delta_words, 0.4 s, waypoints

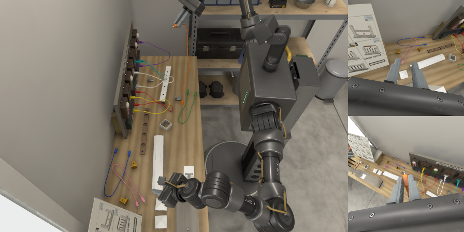R 16 654 967, -60 68 -42, -57 0 82, 12. L -62 925 340, -61 71 35, 50 0 87, 26. Base. Camera 2101, 0 81 59, 100 0 0

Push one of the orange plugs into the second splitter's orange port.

R right 0 close 12 L right 0 B500500500
